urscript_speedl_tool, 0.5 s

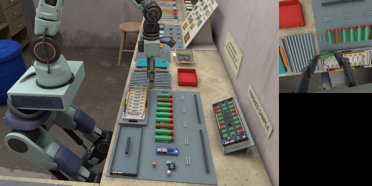R 43 538 891, 0 100 0, 5 0 -100, 64. Camera 1421, 0 57 82, 100 1 0

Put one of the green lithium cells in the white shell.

speedl(in_tool([-0.066, -0.008, 0.001, 0.01, 0.00, -1.78]), a=5)
rq_move(154)
